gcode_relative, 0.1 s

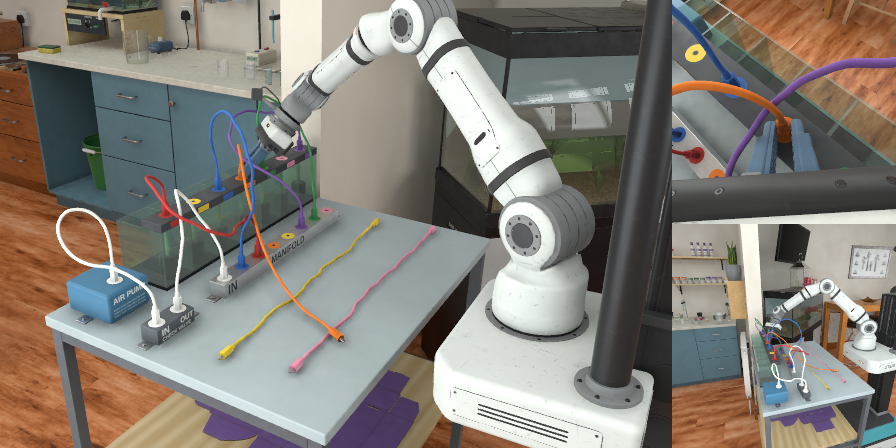R 793 -129 164, 47 47 -75, 71 -70 0, 14. Camera -60 984 671, 44 -79 -42, -87 -50 2

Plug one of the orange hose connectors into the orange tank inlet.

G91 G1 X0.3 Y0.2 Z2.7 A0.0 B0.0 C0.0 S0.0
